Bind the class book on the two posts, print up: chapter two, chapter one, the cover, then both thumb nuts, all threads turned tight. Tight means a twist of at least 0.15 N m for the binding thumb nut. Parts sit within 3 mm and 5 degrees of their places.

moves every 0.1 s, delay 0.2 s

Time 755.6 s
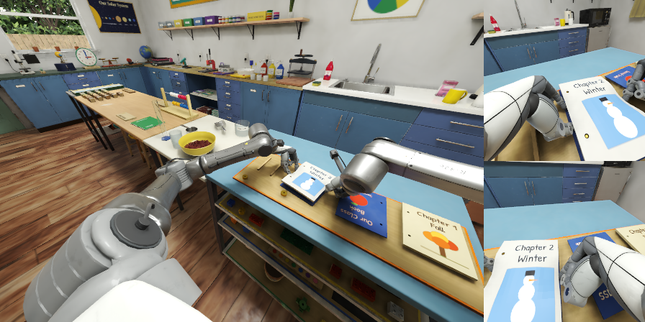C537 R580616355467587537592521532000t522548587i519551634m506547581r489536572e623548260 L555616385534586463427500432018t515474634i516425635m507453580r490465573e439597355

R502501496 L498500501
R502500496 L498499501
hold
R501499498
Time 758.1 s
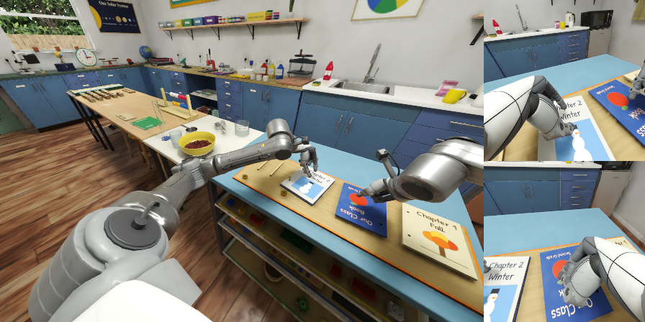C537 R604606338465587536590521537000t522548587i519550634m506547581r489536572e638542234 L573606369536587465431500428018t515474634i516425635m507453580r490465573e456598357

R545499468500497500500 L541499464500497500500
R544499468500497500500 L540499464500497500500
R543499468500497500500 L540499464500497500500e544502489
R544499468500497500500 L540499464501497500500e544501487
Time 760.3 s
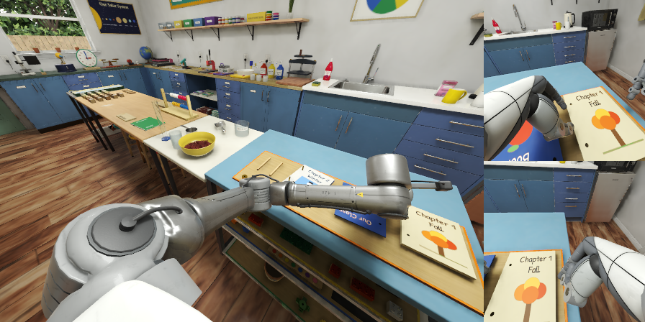C536 R658606300460587530584522549000t522548587i519550634m506547581r489536572e644544187 L623606327540587471441500419018t515474634i516425635m507453580r490465573e508600339

hold
R499500500 L499500500
R498504500 L499504500
R498509499500501499500 L498510500
R498517498 L498517500e496506499
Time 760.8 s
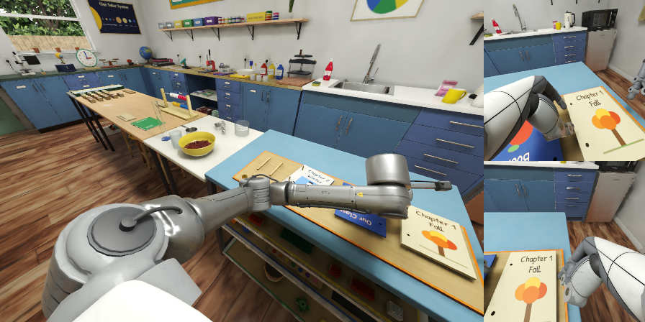C536 R658606300460587530584522549000t522548587i519550634m506547581r489536572e644543187 L624606327540587471441500419018t515474634i516425635m507453580r490465573e508601339

R498521498 L499521500
R499520499 L499519500
R499514500 L500514499
R496507502 L501507498
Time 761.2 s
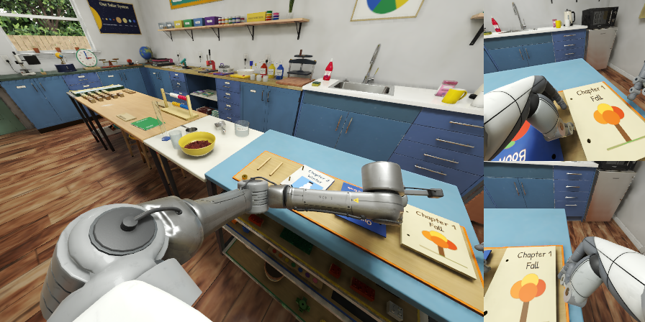C536 R657614300461587531585521548000t522548587i519550634m506547581r489536572e644546187 L624614327540587471441500419018t515474634i516425635m507453580r490465573e506604338

R494502504 L503501497
R494499504 L503500496
R496499502 L503500497
hold
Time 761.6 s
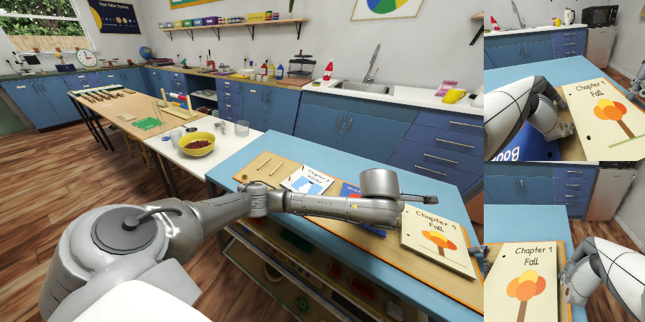C536 R656617301461587531585521548000t522548587i519550634m506547581r489536572e645547189 L625617326540587470441500419018t515473634i516425635m507453580r490465573e507605337

hold
hold
R498498501 L500499499
R498494501 L500495499
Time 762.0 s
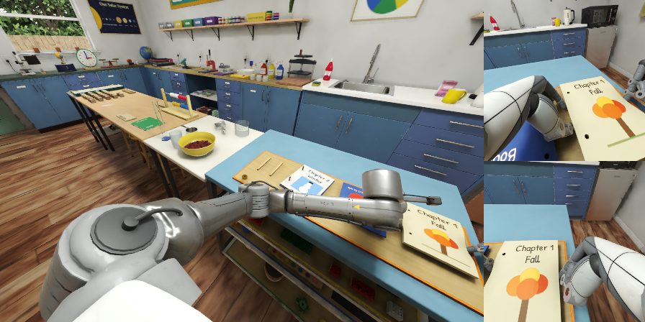C536 R656617301461587531585521548000t522548587i519551634m506547581r489536572e645547189 L625617326540587470441500419018t515473634i516425635m507453580r490465573e507605336

R498489500 L500490499
R498481499 L499481499
R498476500 L498475499
R498478500 L498477499
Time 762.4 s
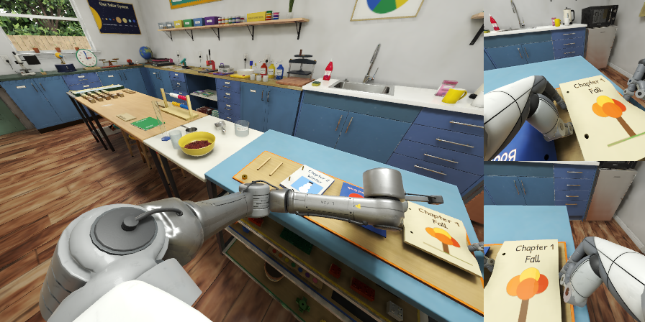C537 R656615301461587531585521548000t522548587i519551634m506547581r489536572e644546188 L625615326540587470441500419018t515474634i516425635m507453580r490465573e508603337

R498485500500500500500 L499484499
R498491500 L500491500
hold
hold
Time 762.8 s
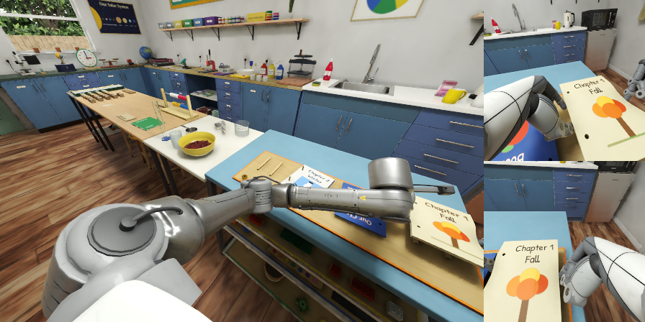C536 R656607301461587531585521548000t522548587i519551634m506547581r489536572e644543187 L625607326540587471441500419018t515474634i516425635m507453580r490465573e510600338

hold
R493499504 L494499503
R487499508500501500500 L488499508500501500500e490499508
R476499516 L478499517500502500500e480500514
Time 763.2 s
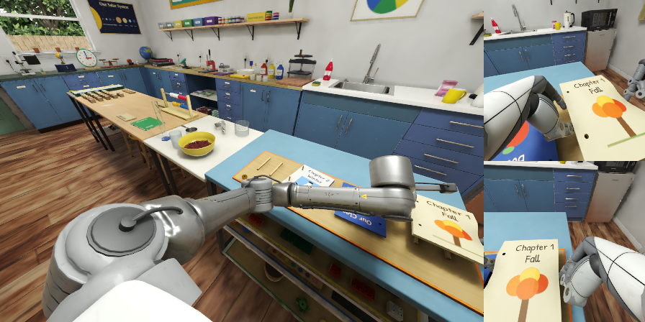C536 R656607301461587531585521548000t522548587i519551634m506547581r489536572e644543188 L625607326540587471441500419018t515474634i516425635m507453580r490465573e509600338

R467499523500502500500 L469498524500502500500e472502517
R460499527500502500500 L463498530500502500500e466503519
R457499529500503500500 L461499532500503500500e462502519
R457499529500503500500 L461499532500503500500
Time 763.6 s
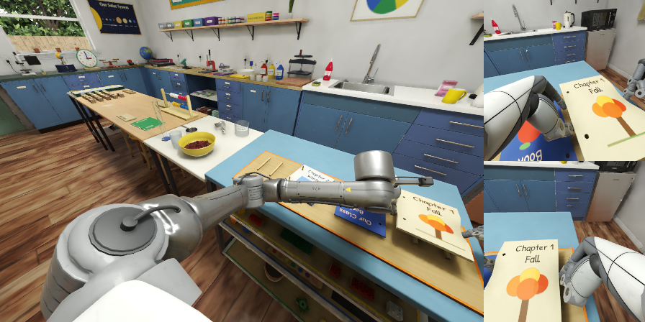C536 R645607309462587532586521546000t522548587i519551634m506547581r489536572e644542196 L615607334540587470439500421018t515474634i516425635m507453580r490465573e497601345

R457499530500503500500 L460498531500503500500
R456499530 L460498531499503500500
R456499530500502499500 L460499532
R457499529500503499500 L460499533500502500500
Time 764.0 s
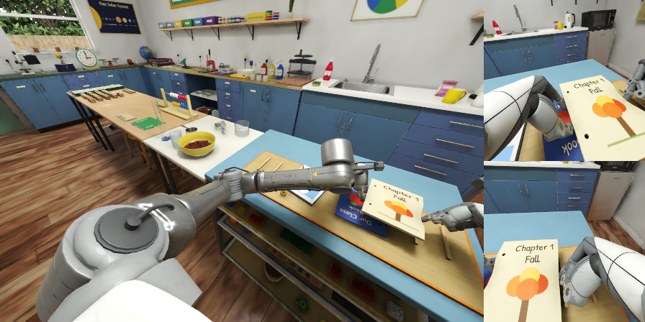C537 R631607319463586533588521543000t522548587i519551634m506547581r489536572e644542207 L601607346539587469436501423018t515474634i516425635m507453580r490465573e485602350

R457499530500503500500 L460499532500503500500
R456500529500503500500e485500547 L460499532500503500500e459490510
R457499529 L460499532500503500500e460489508
R457499529500502500500 L460498532500503500500
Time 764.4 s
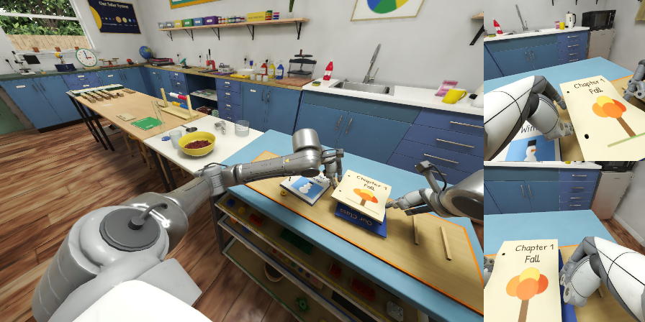C537 R613607332464587535589521540000t522548587i519551634m506547581r489536572e641543225 L585607359538587467434500425018t515474634i516425635m507453580r490465573e467601355

R457499529500503500500 L461498531500503501500
R458499529500503500500 L461499531500502501500
R459500528500503500500 L463499530500502500500
R466505523 L469505525500502500500
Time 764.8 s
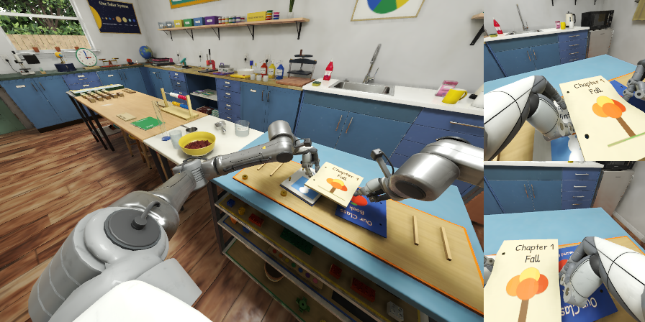C537 R593607346466587536591521536000t522548587i519551634m506547581r489536572e631543248 L566607375536587465430500428018t515474634i516425635m507453580r490465573e447595357

R474509517501501499500 L477509518500502500500
R487513508501501500500 L488512509
R496512502 L497511502
R500507499 L501507498
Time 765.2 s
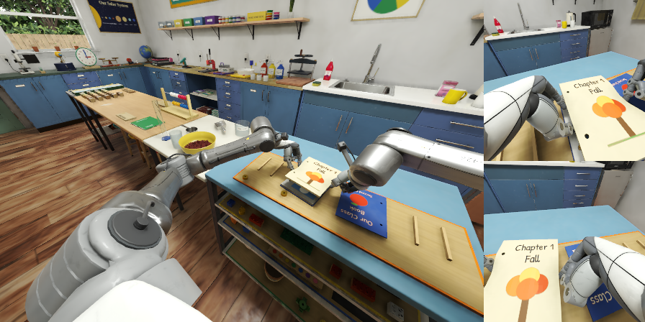C537 R581609355467587536592521534000t522548587i519551634m506547581r489536572e624544258 L555609384535587464428500430018t515474634i516425635m507453580r490465573e439594356

L501502497
hold
hold
R500500498 L502499498
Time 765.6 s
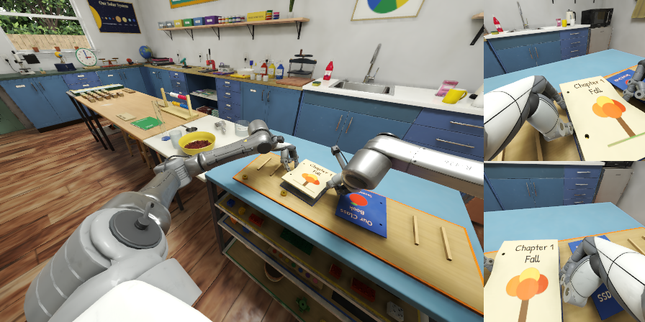C537 R580613356467587537592521533000t522548587i519551634m506547581r489536572e623546259 L554612385535587464428500430018t515474634i516425635m507453580r490465573e438595356

R501501498 L502500498
R501501498500501500500 L502501498
R501501498 L502501498500501500500
R500502499 L501502498
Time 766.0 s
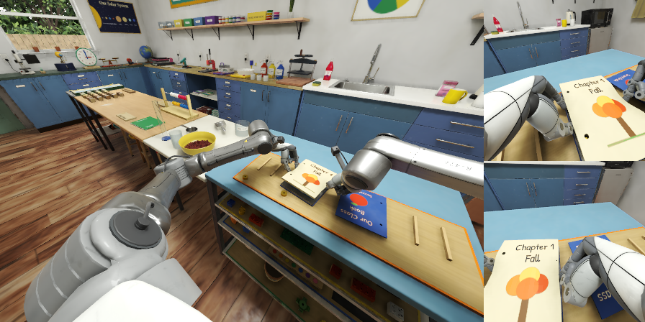C537 R580613355467587537592521533000t522548587i519551634m506547581r489536572e623546259 L554613385535587464428500430018t515474634i516425635m507453580r490465573e438595356

R500504499 L501503499
R501504498 L500504499
R502502497 L500503499
R501500497
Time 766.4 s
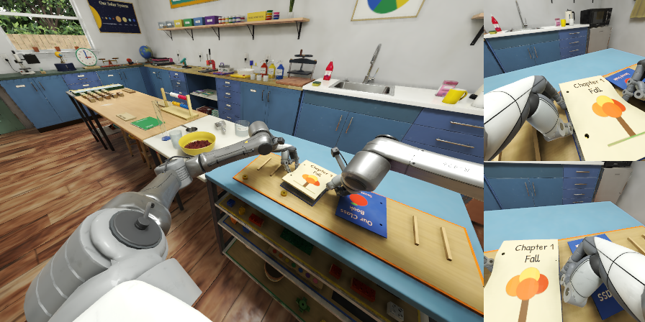C537 R580615355467587537592521532000t522548587i519551634m506547581r489536572e623547259 L555614385534587463427500431018t515474634i516425635m507453580r490465573e438596355

R500500498
hold
hold
L500499498
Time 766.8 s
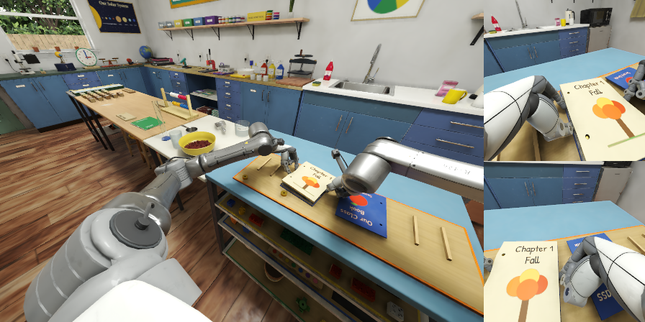C537 R581615355467587537592521532000t522548587i519551634m506547581r489536572e623548259 L555615385534587464428500431018t515474634i516425635m507453580r490465573e438596355

hold
R500499498 L500499499
R501499497
L499499500
R501499497 L499499500
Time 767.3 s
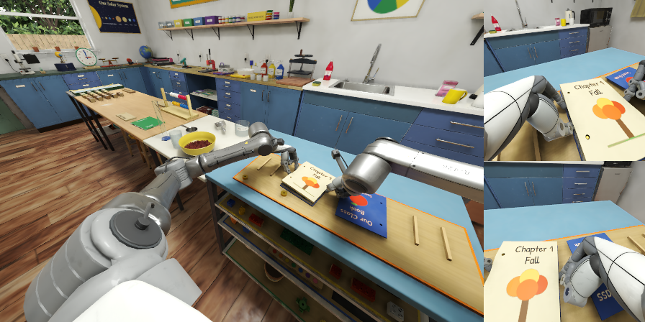C537 R581615355467587537592521532000t522548587i519551634m506547581r489536572e624548259 L555615385534587463428500431018t515474634i516425635m507453580r490465573e438596355

L499499500
hold
hold
hold
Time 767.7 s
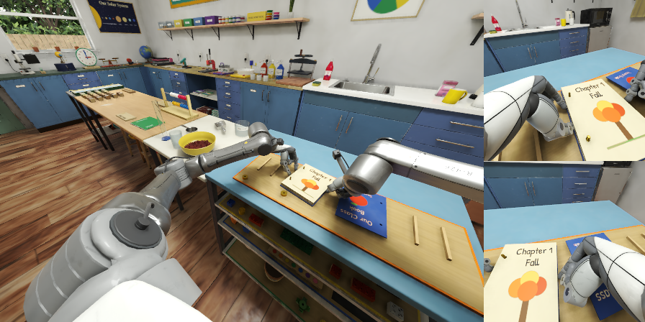C537 R581615354467587537592521532000t522548587i519550634m506547581r489536572e624548258 L554615386534587464428500431018t515474634i516425635m507453580r490465573e438596355

hold
R501499499
R502499498 L501499498
R502499497 L501499497
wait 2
R501496497 L499495500
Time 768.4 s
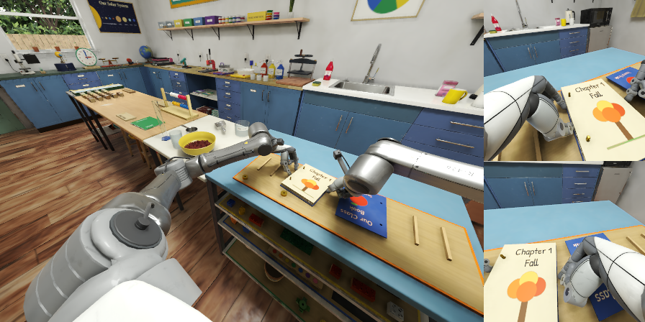C537 R582615354467587537592521532000t522548587i519550634m506547581r489536572e624547258 L554615385534587464428500431018t515474634i516425635m507453580r490465573e438596355

R502492496 L498491501
R502484497 L498484501
R502479498 L499479499
R501481499 L500480499
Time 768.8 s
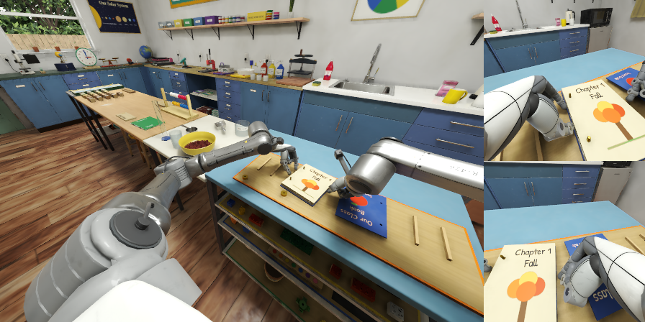C537 R582614353467587537592521532000t522548587i519550634m506547581r489536572e625547257 L554613386534587463428500431018t515474634i516425635m507453580r490465573e438595356

R500487499 L500486499
R500493499
L501497499
hold
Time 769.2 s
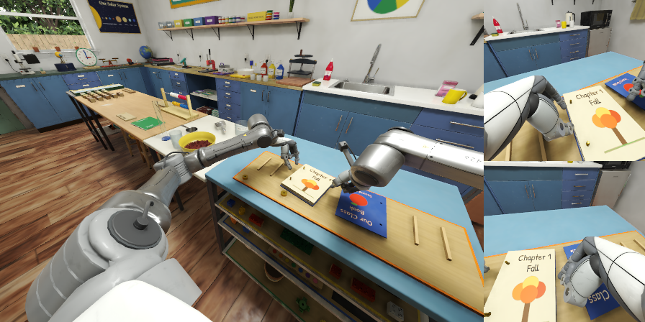C537 R583607353467587537592521532000t522548587i519550634m506547581r489536572e625543256 L554606386534587464428500431018t515474634i516425635m507453580r490465573e438591357

hold
Li500499500
Lt499507502i500489500m500499505r500500501
Lt495529501i500468496m499485525r499495518
Lt493550491i504448485m497449540r498467544
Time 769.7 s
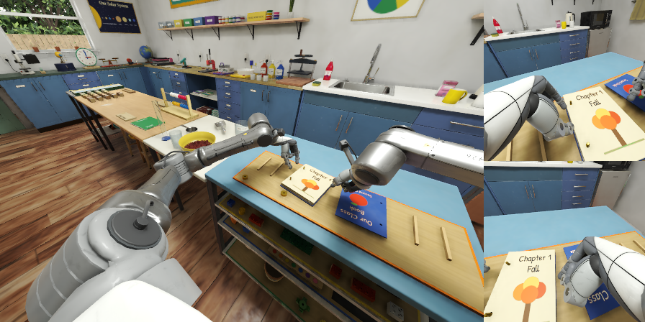C537 R583606353467587537592521532000t522548587i519550634m506547581r489536572e625542256 L554606386534587464428500431019t515474634i517424635m507453581r490465573e439591357

Lt493551482i504449478m499421528r497421544
Lt496536481i504468482m501424504r499401513
Li505485489r501429490
Lm502481492r502469486
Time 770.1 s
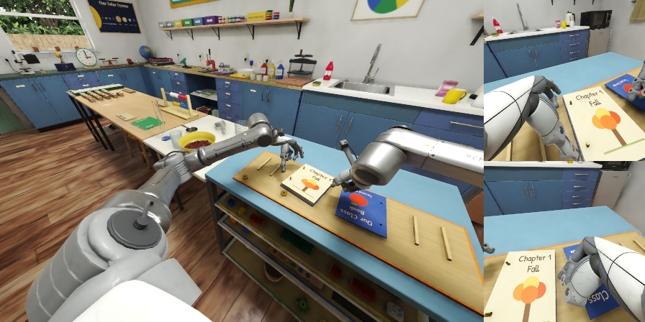C537 R583606353467587537592521532000t522548587i519550634m506547581r489536572e625542256 L554606386534587464428500431104t507526626i520367618m505388623r487409625e438591357

Lt500503497r501491494
R500499498 L500499498t500498501i501501502m500500502r500501502
R503499496 L502499496501502500500i501505505m500505504r500504504
R507499494 L506499493502505500500m500505504
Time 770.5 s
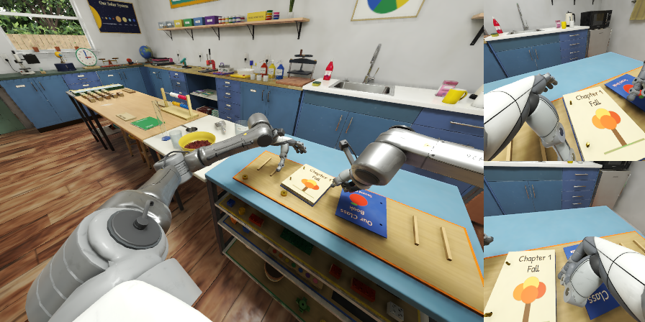C537 R583606353467587537592521532000t522548587i519550634m506547581r489536572e625542256 L554606386534587464428500431104t506539615i524358611m507357613r489358609e438591357

R513498489500499500500 L513498487504509500500t500497502i500501501m500501501
R519498484500498500500 L518499482506513501500t499492505i499502501m500502501
R525498479500497500500 L522499478507515501500t500499500i499500500m500500501
R530498476500497500500 L523499478507517500500t500502498i500501501
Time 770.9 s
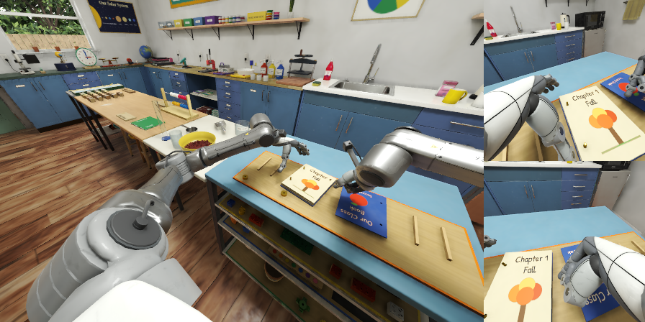C537 R586606350467587537592521533000t522548587i519550634m506547581r489536572e629542251 L557606382531588464421502438104t506535618i525362616m507362617r489362613e443591358

R532497474500497500500 L524499477507518500500
R533497473500496500500 L524499477508518501500
R533497474500496500500 L524499476508517501500
R534497474500497500500 L524499476508517500500
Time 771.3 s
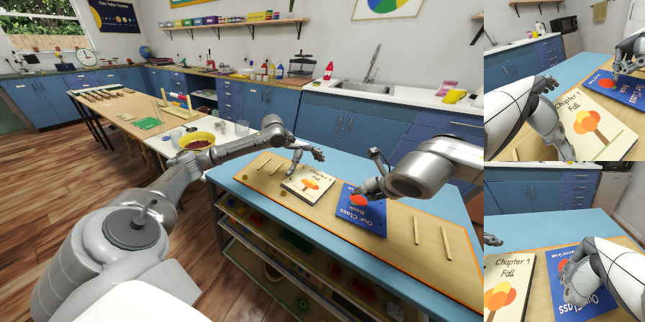C537 R599606340465587536590521537000t522548587i519550634m506547581r489536572e637542236 L567606374521592467408507461104t506535618i525363617m507362618r489362613e452590360

R533497474500497500500 L523499476507517500500
R533497473500496500500 L523499476507518500500
R533497473500496500500 L523499477507518501500
R533497474500497501500 L523500477507517501500
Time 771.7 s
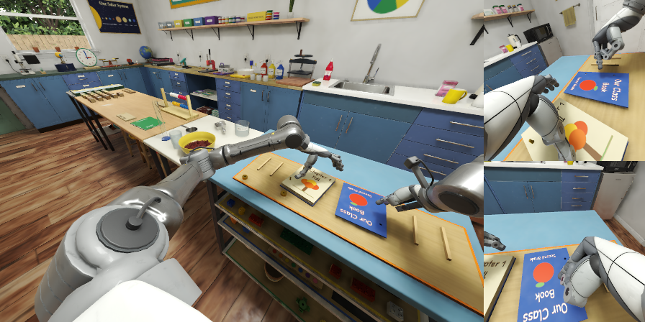C537 R613605330464587534588520542000t522548587i519550634m506547581r489536572e642541220 L576607364513596473401509486104t506535618i525363617m507362618r489362613e464588361

R533497474500497501500 L523499476508517500500
R533498474500497500500e503497469 L523499476508518500500
R532497474500497500500e502498469 L522499477507518500500
R532497474500497500500 L522500477507517500500
